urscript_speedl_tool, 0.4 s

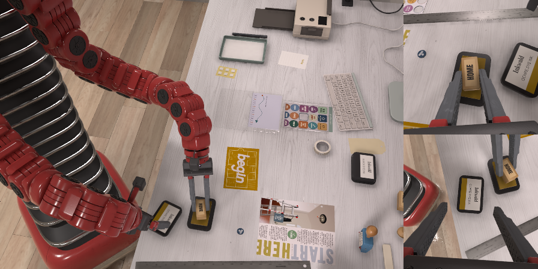R -178 1054 516, 23 88 41, 87 0 -49, 80. L -51 1116 578, 3 77 -64, -100 0 -5, 27. Camera 1150, -3 80 60, 100 4 0

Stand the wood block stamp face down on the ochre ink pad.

speedl(in_tool([0.000, 0.000, 0.000, 0.00, 0.00, 0.00]), a=5) # right
rq_move(0) # right
speedl(in_tool([-0.002, 0.001, 0.000, -0.01, 0.00, 0.00]), a=5) # left
rq_move(2) # left
